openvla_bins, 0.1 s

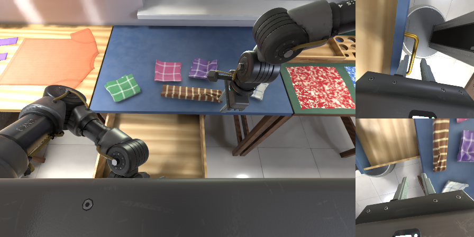R 158 -50 604, -14 33 93, 0 -94 34, 35. L -106 286 638, 17 55 81, -2 83 -56, 30. Base. Head 0 62. Camera 1444, 0 -47 -88

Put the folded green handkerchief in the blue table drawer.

128 125 122 128 128 128 80 128 125 122 128 128 128 70 128 128 128 128 128
